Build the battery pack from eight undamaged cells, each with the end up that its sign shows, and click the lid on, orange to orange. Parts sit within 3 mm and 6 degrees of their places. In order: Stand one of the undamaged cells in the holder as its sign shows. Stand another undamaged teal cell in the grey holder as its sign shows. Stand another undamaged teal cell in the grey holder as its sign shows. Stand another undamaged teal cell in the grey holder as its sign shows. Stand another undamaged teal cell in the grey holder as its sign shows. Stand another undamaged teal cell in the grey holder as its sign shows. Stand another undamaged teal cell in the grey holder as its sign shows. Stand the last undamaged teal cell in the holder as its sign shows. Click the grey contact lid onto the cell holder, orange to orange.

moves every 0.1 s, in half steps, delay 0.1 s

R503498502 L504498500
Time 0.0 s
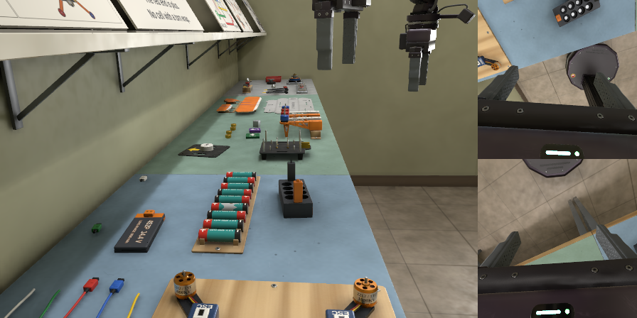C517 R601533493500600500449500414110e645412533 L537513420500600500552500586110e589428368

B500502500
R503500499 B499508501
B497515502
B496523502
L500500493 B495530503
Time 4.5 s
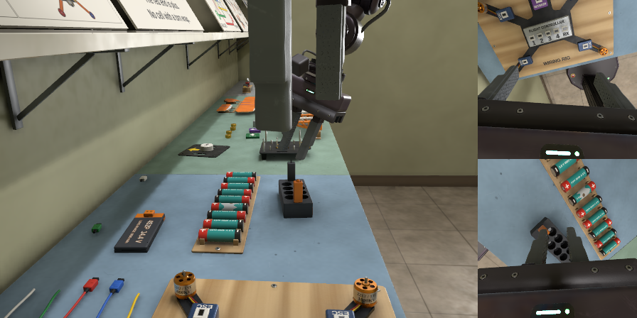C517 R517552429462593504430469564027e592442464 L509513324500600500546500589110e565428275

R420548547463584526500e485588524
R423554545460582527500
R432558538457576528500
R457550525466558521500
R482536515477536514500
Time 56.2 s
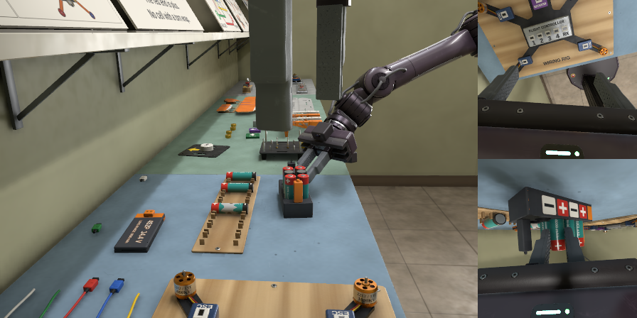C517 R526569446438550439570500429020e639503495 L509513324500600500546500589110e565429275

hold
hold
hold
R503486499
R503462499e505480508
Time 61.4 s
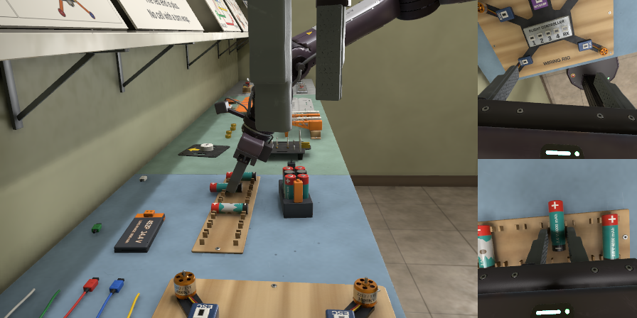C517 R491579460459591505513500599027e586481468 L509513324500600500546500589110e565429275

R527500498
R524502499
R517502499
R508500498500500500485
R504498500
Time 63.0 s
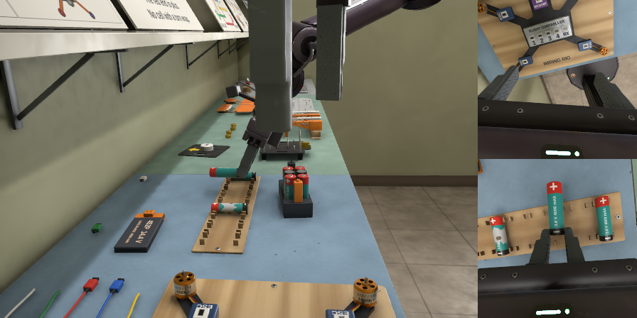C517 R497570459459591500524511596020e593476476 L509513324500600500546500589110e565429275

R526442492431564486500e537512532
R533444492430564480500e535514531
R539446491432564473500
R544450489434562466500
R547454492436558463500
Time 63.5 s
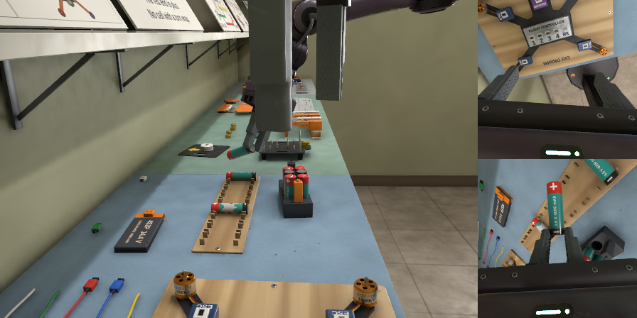C517 R504555457463587466575549544020e603479486 L509513324500600500546500589110e565429275

R554458493437556457500
R558464493437554450500
R558472493443550448500
R544488494457536459500
R526502495472520473500
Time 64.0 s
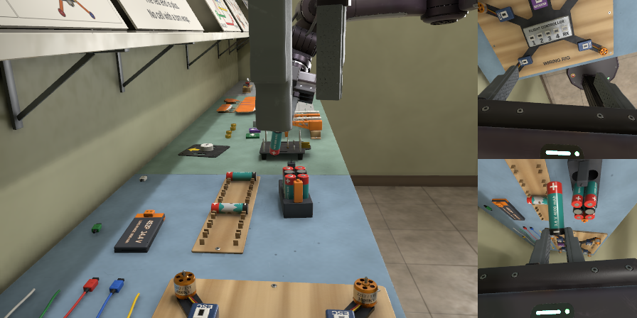C517 R517544455471572437595516474020e613485491 L509513324500600500546500589110e565429275

R514506497487508487500
R505502496498502496500
hold
R503496499500500500500
hold
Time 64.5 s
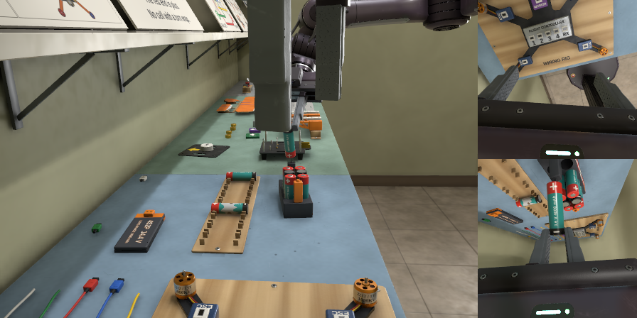C517 R520545454473567431593500464020e614488491 L509513324500600500546500589110e565429275

R503498499496500502500
R501496491480500509500
R498498485465498516500
R498512487465500516500
R500528493471500513500
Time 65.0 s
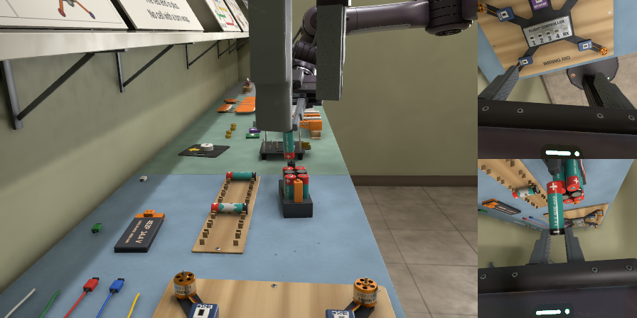C517 R520545452470555422594500465020e615492491 L509513324500600500546500589110e565429275

R502546497484500507500
R504556498
R504552498
R504544498
R503536499
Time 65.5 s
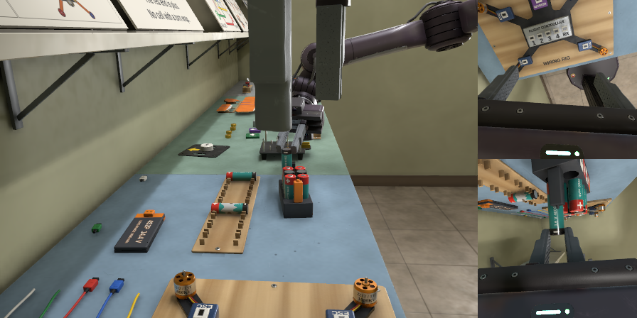C517 R520557451468542415594501465020e612499487 L509513324500600500546500589110e565429275

R503532499
R504516500
R504504500
hold
R503498499
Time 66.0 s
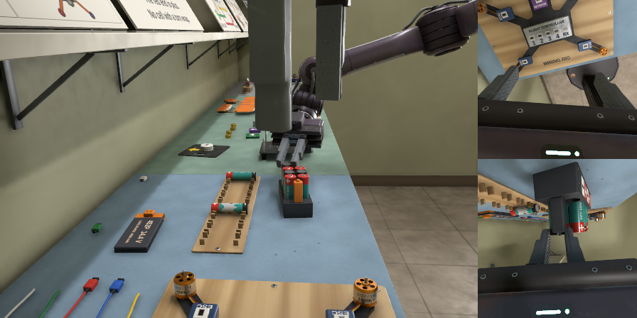C517 R520564451468542415594501465020e610501485 L509513324500600500546500589110e565429275

R503498499500500500510
R503498499500500500506
hold
hold
hold
hold
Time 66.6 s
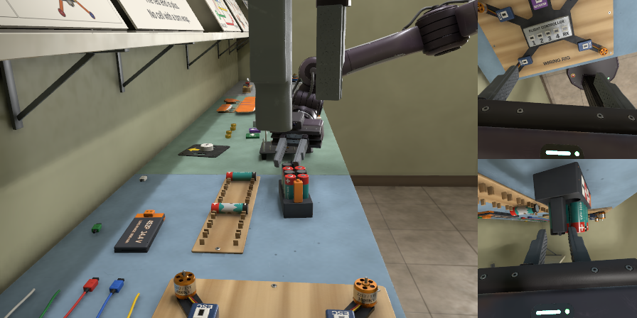C517 R519564451468542415593500465026e609501485 L509513324500600500546500589110e565429275

R506494499
R506474499
R503454499502500504500
R501454503513496513500
R499468506528490524500
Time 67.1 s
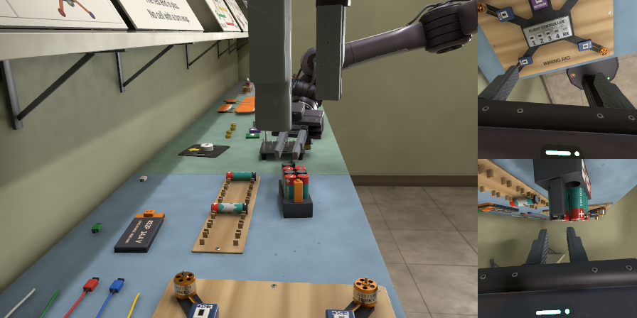C517 R519557451467543416594504465026e612500487 L509513324500600500546500589110e565429275

R487474518546484540500
R474478531559478550500
R466488540566470550500
R464500544568466546500e477448500
R461510544568464542500
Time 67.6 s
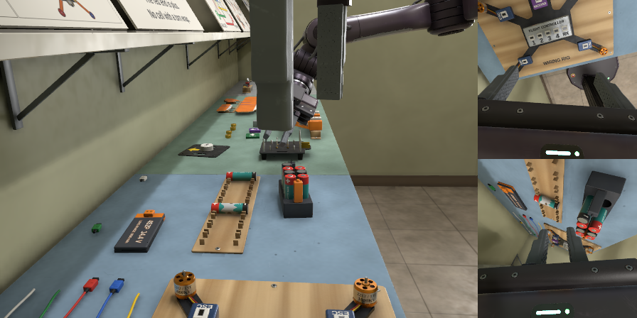C517 R513553459460566436586551499026e615491491 L509513324500600500546500589110e565429275

R464518544569460537500
R468524544570456531500
R469530542571454525500
R473536540572452521500
R478540536571450515500
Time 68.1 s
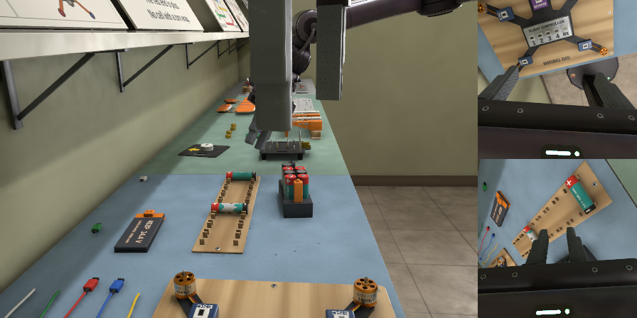C517 R503559471457585470554551566026e607480488 L509513324500600500546500589110e565429275

R485546528572448509500
R491546523568450504500
R496536514551462501500
R500522507532476498500
R505510503515490498500
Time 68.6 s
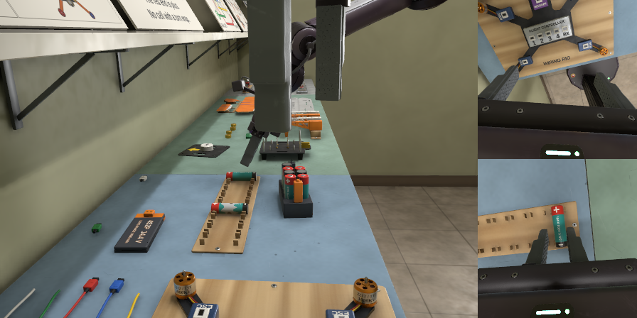C517 R499571477458591503515504599026e598476481 L509513324500600500546500589110e565429275

R505502503504498500500
hold
hold
R504512498
R504524498
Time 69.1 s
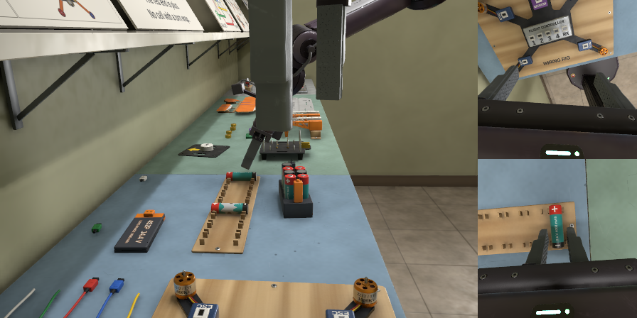C517 R499572478458591505513500599026e596476480 L509513324500600500546500589110e565429275

R503528499
R503524499
R504516500
R504508500500500500486
hold
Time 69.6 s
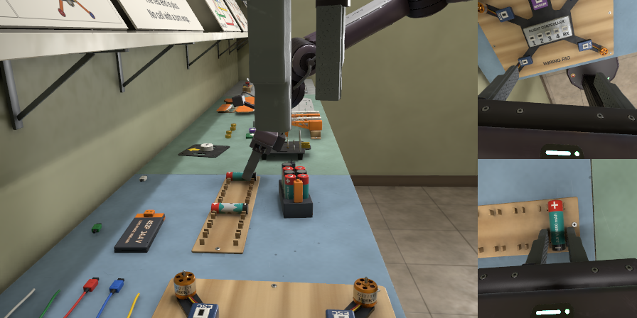C517 R499578477458591505513500599026e595480479 L509513324500600500546500589110e565429275

hold
hold
hold
hold
R500498500
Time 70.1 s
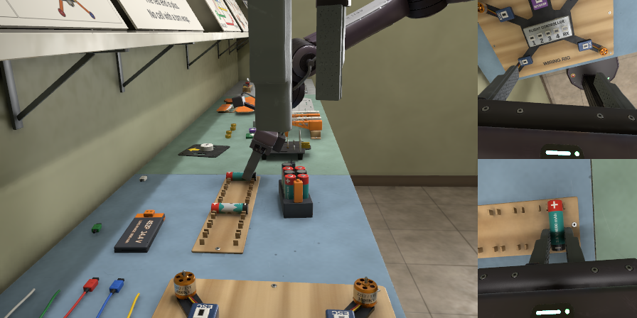C517 R499579477458591505513500599020e595480479 L509513324500600500546500589110e565429275

R490498501
R482498503
R477498503
R479498504500500500490
R489498503
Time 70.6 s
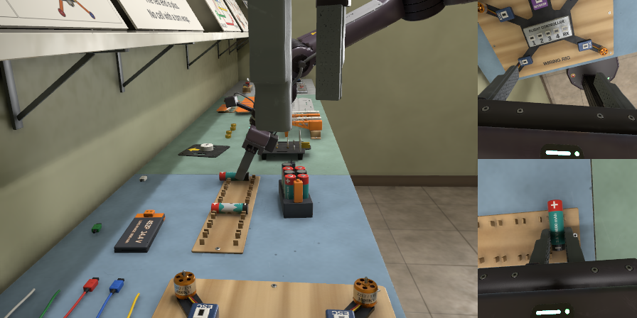C517 R494579478458591505513500599020e592481475 L509513324500600500546500589110e565429275

R497498501499500502510
R502498501499500502506
hold
hold
R506498499
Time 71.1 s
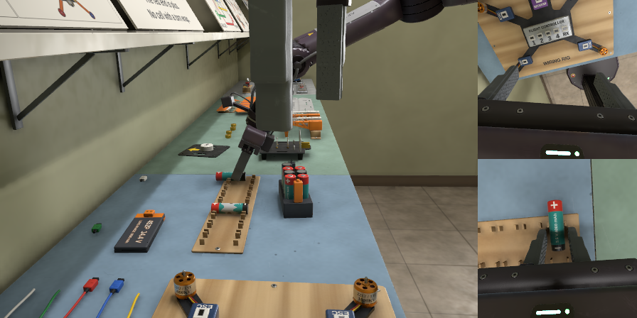C517 R493579478458591505513501599028e591482474 L509513324500600500546500589110e565429275

R515500498
R524500499
R529502499
R524502499
R517500499
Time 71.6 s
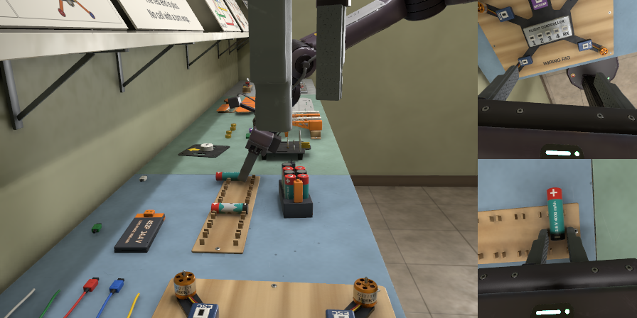C517 R497579478458591505513500599026e594481477 L509513324500600500546500589110e565429275

R508498498500500500486
hold
R503500499
hold
hold
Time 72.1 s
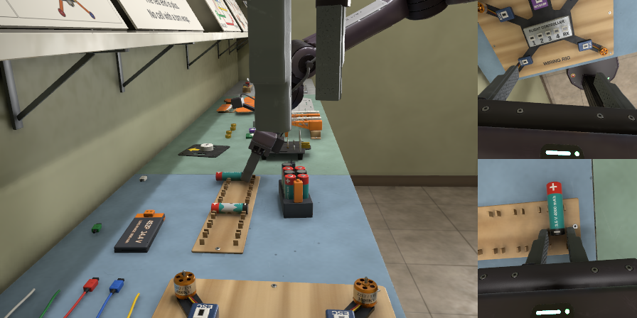C517 R498579477458591505513500599021e595481478 L509513324500600500546500589110e565429275

hold
R504494500
R504474500
R502452501497502501500
R503450499487514502500e507476507
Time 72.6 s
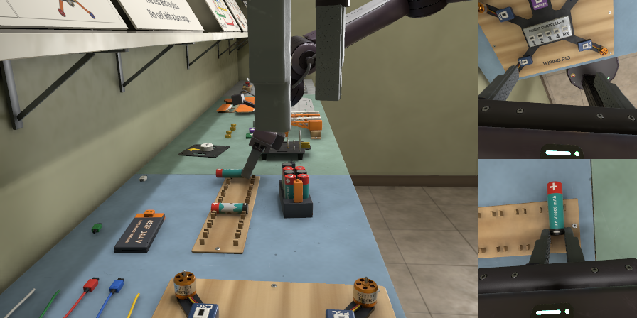C517 R499576477458591505513501599020e595480479 L509513324500600500546500589110e565429275

R508458495474528500500
R513454489458544500500
R519446484444556499500
R528444477439560496500
R536446473440560491500
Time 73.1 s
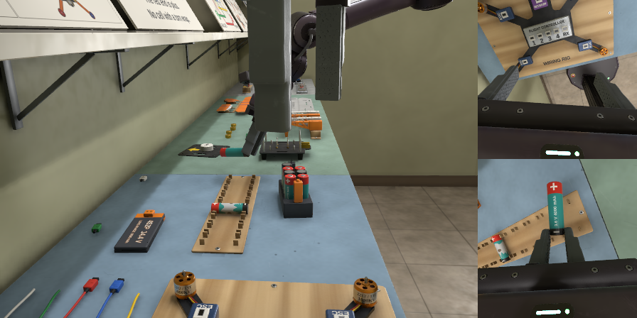C517 R501562474457590488548534581020e602477485 L509513324500600500546500589110e565429275

R538452469440560487500
R541456467439560481500
R545460464439558477500
R548464464439556474500
R549468462439554470500
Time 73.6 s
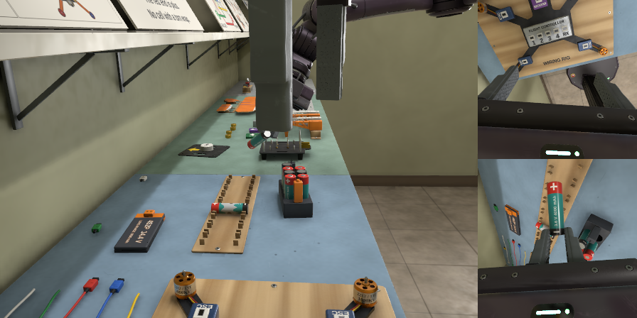C517 R512550465458582462585551515020e615481493 L509513324500600500546500589110e565429275

R552470461439552465500e537518513
R553476460440550461500
R552484461444546461500
R538494472459532468500
R522502483473520479500
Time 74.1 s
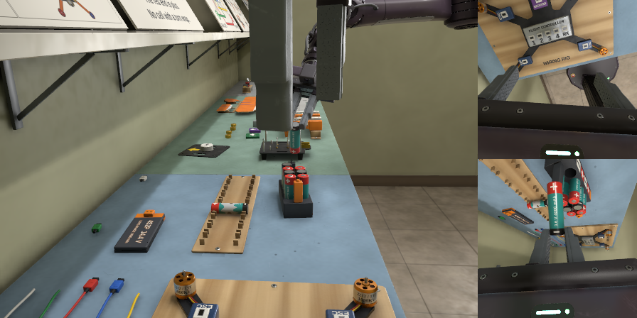C517 R525544455460569440588510454020e628488497 L509513324500600500546500589110e565429275

R510504492486510489500
hold
hold
hold
R497496489484498514500
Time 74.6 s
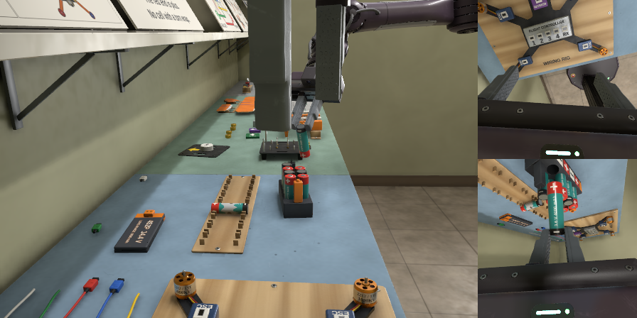C517 R527545454462567436585499448020e630490497 L509513324500600500546500589110e565429275

R492496483468496525500
R495512490467498524500
R498528496473500517500
R502544497485500509500
R504552498
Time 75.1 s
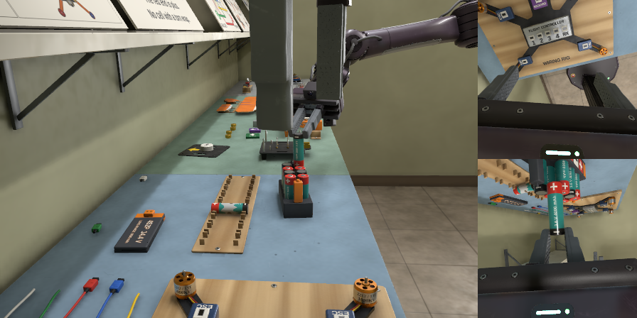C517 R525549451454543422586501450020e633498495 L509513324500600500546500589110e565429275

R503550499
R503542499
R503534499
R503528499
R503514499
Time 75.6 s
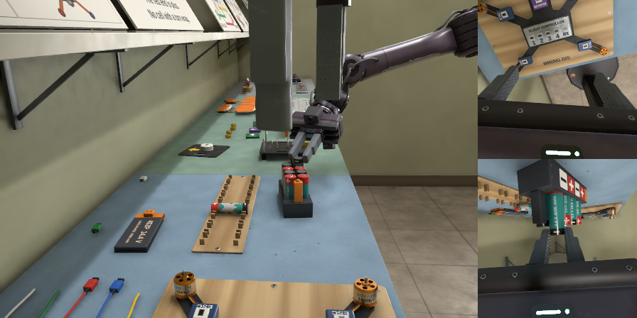C517 R525561451454542422586502450020e631503493 L509513324500600500546500589110e565429275

hold
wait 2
R503498499500500500510
R503498499500500500506
hold
hold
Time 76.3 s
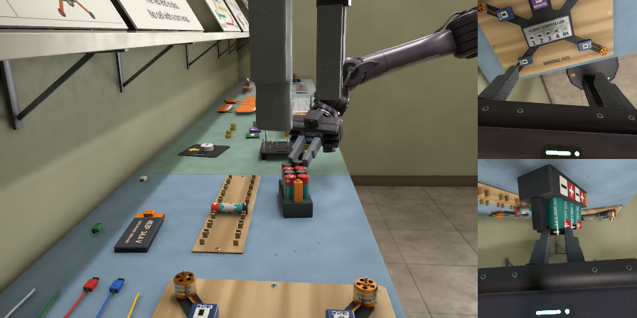C517 R525562451453542422586502449024e630504493 L509513324500600500546500589110e565429275

R502496501
R502474501
R505448503503500499500
R518420516510500495500
R532404532518500490500
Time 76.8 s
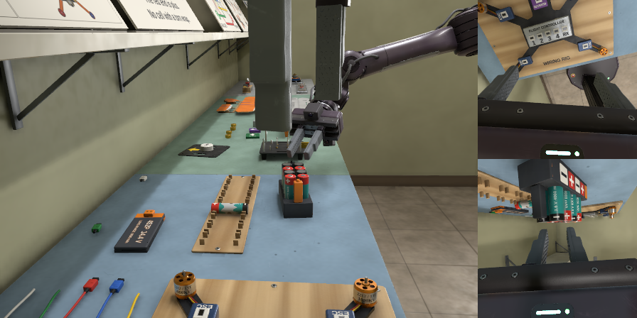C517 R526557452454543423586502449026e632501494 L509513324500600500546500589110e565429275

R547406550522500488500e532430524
R559416564523500486500
R566426573521500485500
R568432577521498485500
R571436579522498488500
